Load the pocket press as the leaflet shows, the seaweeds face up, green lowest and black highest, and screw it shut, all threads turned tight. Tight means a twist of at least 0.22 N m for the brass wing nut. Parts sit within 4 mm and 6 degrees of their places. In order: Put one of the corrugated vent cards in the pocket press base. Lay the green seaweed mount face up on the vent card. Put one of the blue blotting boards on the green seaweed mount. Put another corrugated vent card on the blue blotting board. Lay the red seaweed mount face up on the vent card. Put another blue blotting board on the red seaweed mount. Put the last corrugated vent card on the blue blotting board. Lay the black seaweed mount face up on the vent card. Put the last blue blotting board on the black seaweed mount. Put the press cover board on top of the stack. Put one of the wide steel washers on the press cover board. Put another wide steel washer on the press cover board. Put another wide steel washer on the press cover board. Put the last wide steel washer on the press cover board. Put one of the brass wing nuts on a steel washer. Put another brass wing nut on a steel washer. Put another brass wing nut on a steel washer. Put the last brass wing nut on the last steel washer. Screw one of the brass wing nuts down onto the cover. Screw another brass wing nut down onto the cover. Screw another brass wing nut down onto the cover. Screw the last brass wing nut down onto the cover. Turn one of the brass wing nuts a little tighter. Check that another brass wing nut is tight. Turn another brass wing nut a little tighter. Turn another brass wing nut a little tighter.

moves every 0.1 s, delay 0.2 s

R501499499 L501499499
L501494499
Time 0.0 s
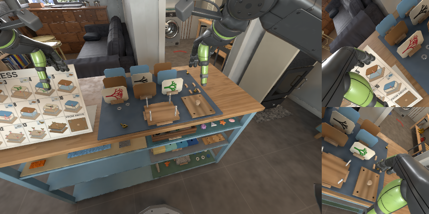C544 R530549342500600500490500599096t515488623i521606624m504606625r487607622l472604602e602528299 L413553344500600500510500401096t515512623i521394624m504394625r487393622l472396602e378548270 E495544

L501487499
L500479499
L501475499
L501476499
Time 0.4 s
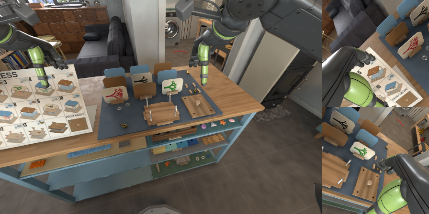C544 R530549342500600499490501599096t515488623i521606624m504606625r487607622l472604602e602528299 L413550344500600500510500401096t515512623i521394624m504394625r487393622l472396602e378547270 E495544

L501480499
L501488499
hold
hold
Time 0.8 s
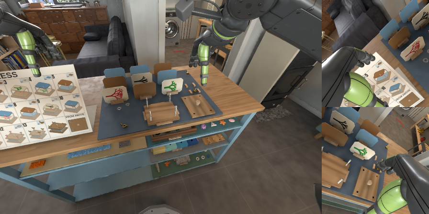C544 R530549342500600499490501599096t515488623i521606624m504606625r487607622l472604602e602528299 L413541344500600500510500401096t515512623i521394624m504394625r487393622l472396602e381542274 E495544

L500499499
hold
hold
L501498498
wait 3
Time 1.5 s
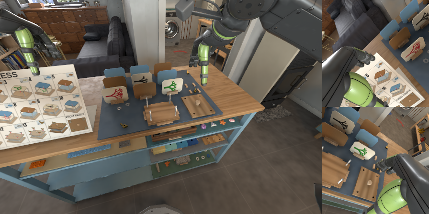C544 R530549342500600499490501599096t515488623i521606624m504606625r487607622l472604602e602528299 L413540344500600500510500401096t515512623i521394624m504394625r487393622l472396602e381542274 E495544

B503498498
B511492493
B521485487
B531477481
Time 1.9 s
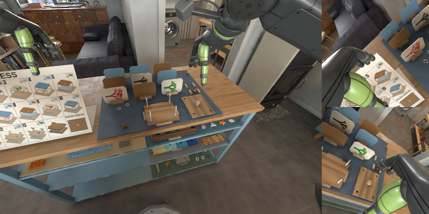C544 R530549343500600500490500599096t515488623i521606624m504606625r487607622l472604602e602528300 L413540344500600500510500401096t515512623i521394624m504394625r487393622l472396602e381542274 E495544

B540471476
B547466472
L501499502 B551463469
B552461468
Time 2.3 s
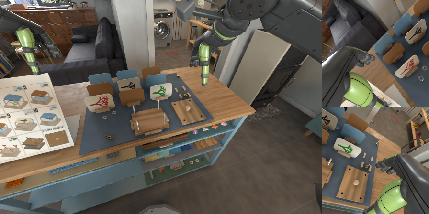C544 R530549343500600500490500599096t515488623i521606624m504606625r487607622l472604602e601528298 L414540344500600500510500401096t515512623i521394624m504394625r487393622l472396602e380542271 E495544

B551462468
B548465470
B543469473
B536474478
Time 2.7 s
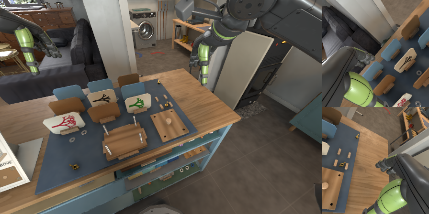C544 R530549342500600499490501599096t515488623i521606624m504606625r487607622l472604602e602527298 L413540344500600500510499401096t515512623i521394624m504394625r487393622l472396602e381541273 E495544

B526481484
B517488490
hold
hold
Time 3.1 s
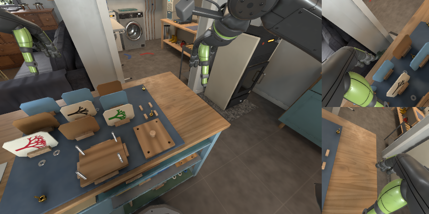C544 R530549342499600499490501599096t515488623i521606624m504606625r487607622l472604602e600527297 L413540343500600499510499401096t515512623i521394624m504394625r487393622l472396602e379541271 E495544

B500500500
E510502
E534505
E568510
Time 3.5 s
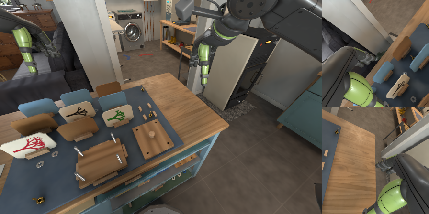C544 R530548342500600500490500599096t515488623i521606624m504606625r487607622l472604602e603527300 L413540344500600500510500401096t515512623i521394624m504394625r487393622l472396602e381542274 E495544

E600515
R500498497 E619518
E621518
E605516
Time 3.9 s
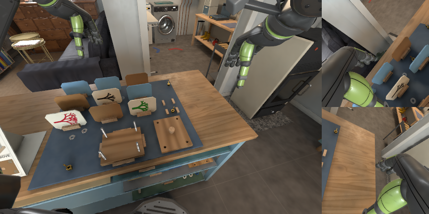C547 R561548330500600499519501598096t515488623i521606624m504606625r487607622l472604602e617527268 L449539365500600500481500402096t515512623i521394624m504394625r487393622l472396602e398541307 E511546

E573511
hold
hold
hold
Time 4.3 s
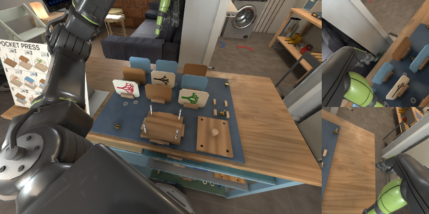C550 R596547297499600500558500582096t515488623i521606624m504606625r487607622l472604602e622526218 L509538375500600500442500418096t515512623i521394624m504394625r487393622l472396602e439540343 E536550

hold
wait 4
Li501500500r500511501l500502501
Li502500500m501500500r500542494l502524507
Li502500500m502500500r502564467l506554496
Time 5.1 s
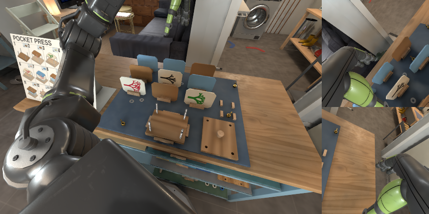C551 R598547294499600500560501580096t515488623i521606624m504606625r487607622l472604602e622525214 L514538375500600500440500420096t515512623i521394624m504394625r488395622l472396603e443539346 E538550

Lr503552448l507561468
Ll504538454
Ll502512463
Ll500500483
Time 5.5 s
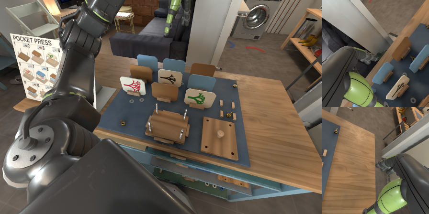C551 R598547294499600500560501580096t515488623i521606624m504606625r487607622l472604602e622525214 L514538375500600500440500420096t515512623i523394624m506394625r490461575l478461577e443539346 E538550

Lt500499500i501501500m500501500r500499495
L499505497500498500500t500488501i501515501m500512500l500500498
L497516496500496500500
L495529495500493500500t500486501i500513500m500512500
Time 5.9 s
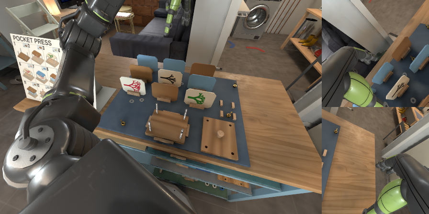C551 R598547294499600500560501580096t515488623i521606624m504606625r487607622l472604602e622526214 L514539375500600500441500420096t515509624i524399625m506397625r490460567l478461560e442540346 E538550

L494539493500490500500t500488500i500512500m500512500
L493545492500488500500t500487500i500512500m500512500
L493548492500488500500t500487500i500512500m500512500
L493549492500488500500t500488500i500512500m500512500
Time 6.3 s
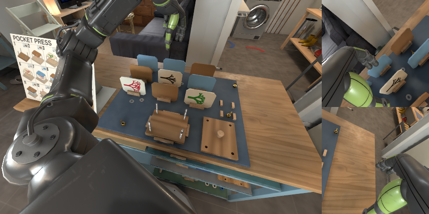C551 R598547294499600500560501580096t515488623i521606624m504606625r487607622l472604602e622525214 L512552373500600500450500413066t515494624i524415625m506412625r490460567l478461560e438545345 E538550

L493548491500488500500t500490500i500512500m500512500
L491545489500489500500t500491500i500511500m500512500e483513493
L489542487500491500500t500491500i500505500m500511500e483509492
L488531486500494500500t500492500i500504500m500505500
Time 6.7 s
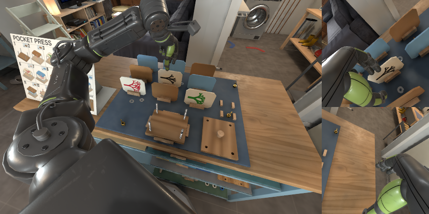C551 R598547294499600500560501580096t515488623i521606624m504606625r487607622l472604602e622526214 L508576369500600500468500405034t515479624i524432625m506428625r490460567l478461560e428554342 E538550

L489520486t500496500m500504500
L492509489t500500499
Lt500494498i499504499m500505498r500500498l501500499
Lt500499500i500501500m500501500r500500499
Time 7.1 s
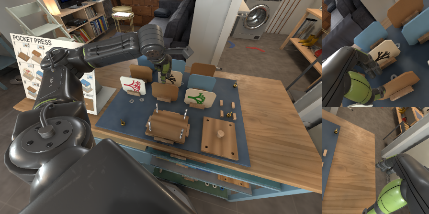C551 R598546294499600500560501580096t515488623i521606624m504606625r487607622l472604602e622525214 L504586365500600500473500404022t515472625i524436625m506435626r490460567l478461560e424556339 E538550

Lt500494499i499503499m500502499r500500499
Lt500501501i500498500m501498501
L501505499r500500501l500500501
L502515499i500499501m500500501
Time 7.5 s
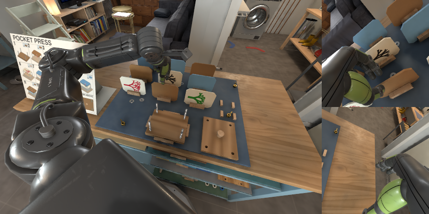C551 R598547294499600500560501580096t515488623i521606624m504606625r487607622l472604602e622525214 L504586364500600500473500404015t515468623i523438625m506437625r490460565l479461559e422556339 E538550

L503521499499500500500t500496500i500503500m500505500
L502521499i500504500
L500515499t500495500i500505500m500506500
Lt500496500i500504500m500505500
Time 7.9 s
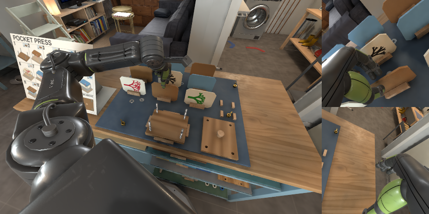C551 R598546294499600500560501580096t515488623i521606624m504606625r487607622l472604602e622525214 L505593364500600499473499404015t515468624i523438625m506439625r490460566l479461560e422558338 E538550

Lt500497500i500505500m500505500
Lt500496500i500505500m500506500
Lt500496500i500505500m500505500
L500499499t500501500i500505500m500501500
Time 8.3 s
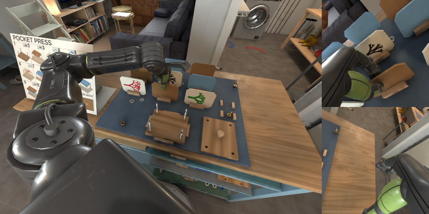C551 R598546294499600500560500580096t515488623i521606624m504606625r487607622l472604602e622525214 L505596364500600499473499404004t515464624i524444625m506445626r490460566l479461560e422559338 E538550

Lt500496498i500501499m500502498r500500499l500500499
Lt501490496i499502498m499505497r500500497l500500498
Lt501484494i499504497m499507496l501500497
Lr500500497
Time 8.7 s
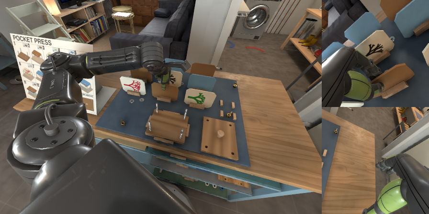C551 R598546294499600500560500580096t515488623i521606624m504606625r487607622l472604602e622525214 L505596364500600499473499404001t515463624i524447625m507447625r490460566l479461559e422559338 E538550

L500496498t501487496i499505498r500500497l501499497
L500487499r500500497
L500476499r500500497l500500498
L500466499r500500497l500500498
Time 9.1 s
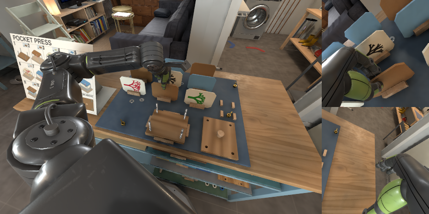C551 R598546294499600500560501580096t515488623i521606624m504606625r487607622l472604602e622525214 L505595364500600499473499404000t515461624i524447624m506447625r490460562l479461556e422559338 E538550

L501460498
L503460496495500502500r500499497l500499498
L504465492490500503500
L507477488486500504500e522488510
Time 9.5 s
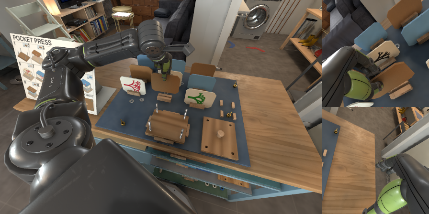C551 R598546294500600500560500580096t515488623i521606624m504606625r487607622l472604602e622525214 L505581364500600499473499404000t515461624i524446625m506447625r491460559l479460554e424556340 E538550

L508489485483500505500r499499499l500499499e520487509
Re500500499 L508497484482500506500e517486506
L507501483482500506500e513485504
L506503481482500505500r500499499l500499499e512486503
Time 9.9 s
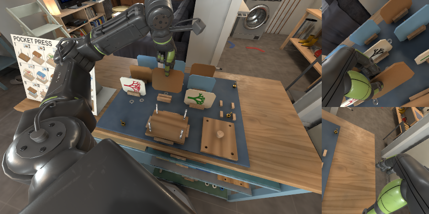C551 R598547294499600500560500580096t515488623i521606624m504606625r487607622l472604602e622526214 L508573358494597476474476407000t515461624i524446625m506447625r490459557l479459552e433552344 E538550

L505504478482500505500e509487502
L503506474482500505500e507487501
L502508471482499505500e504489500
L499509467482499505500
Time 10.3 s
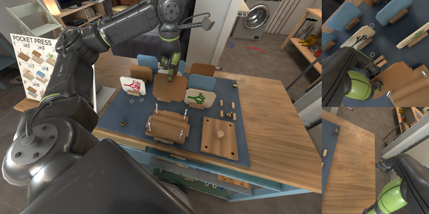C551 R598547294500600500560500580096t515488623i521606624m504606625r487607622l472604602e622525213 L510574348487586452477450417000t515461624i524446625m506447625r490458556l478458551e438545345 E538550

L498510466483500505500
L498509470485500504500
L498506478489500503500
L499502488
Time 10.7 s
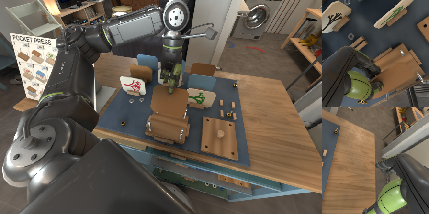C551 R598546294499600500560501580096t515488623i521606624m504606625r487607622l472604602e622525214 L510578334481570431482429432000t515461624i524446625m506447625r490458556l478458551e440543345 E538550

L499500496
hold
hold
L501510497500502498500
L501522496500503496500
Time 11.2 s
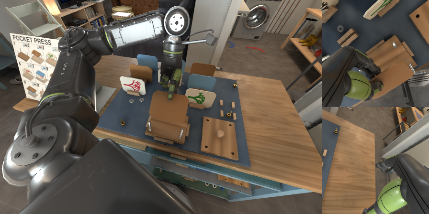C551 R598546294499600500560501580096t515488623i521606624m504606625r487607622l472604602e622525214 L509579330480565426483424438000t515461624i524446625m506447625r490458556l478458551e440545346 E538550

L500529496
L499531498500501499500
L499530498
L499525497
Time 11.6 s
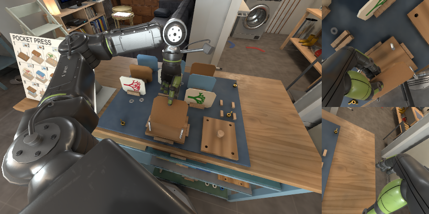C551 R598546294499600500560501580096t515488623i521606624m504606625r487607622l472604602e622525214 L510587329480565427479424438000t515461624i524446625m506447625r490458556l478458551e438549345 E538550

L499517495
L499510494
hold
L499501499t501491497i499504499m500505498r500499500
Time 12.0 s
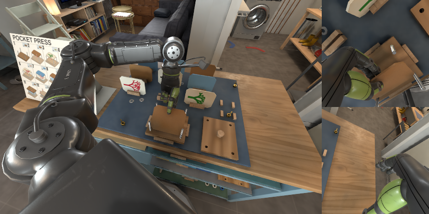C551 R598546294499600500560501580096t515488623i521606624m504606625r487607622l472604602e622525213 L509598328480565427478424438000t515461624i524446625m506447625r490458556l478458551e437553345 E538550

L500502502t500497499i500501500m500502499
L501506505t500501500i500499500m500499500r500501500
L501509506t500503500i500497500m500497500r500501500
L501511506t500505500i500495500m500495500
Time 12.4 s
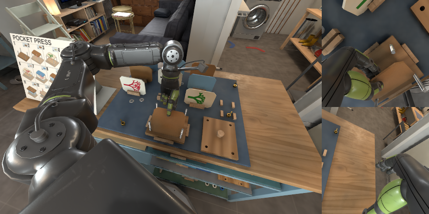C551 R598546294499600500560500580096t515488623i521606624m504606625r487607622l472604602e622525214 L509600328480565427478424438000t515462624i524446625m507447626r490457556l478458551e437554345 E538550

L502511506502500499500t500507500i500493500m500491499r500501504l500502504e500501500
L503510507504500499500t500504500i500495500m500493500l500501503e500500500
L503506508506500498500m500496500r500501507l501502506e499498500
L502504508508500498500l500500503
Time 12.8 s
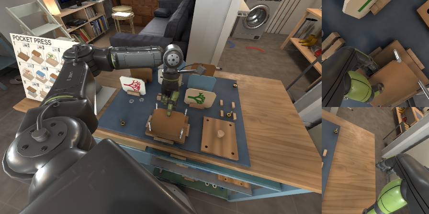C551 R598547294499600500560501580096t515488623i521606624m504606625r487607622l472604602e622525213 L510605331480566428478425438010t515466624i524441625m506442625r490459557l478459552e437555345 E538550

L502502507508500498500r500500504l500500503
L502500507507500498500l500500502
L501500504505500498500r500500502
hold
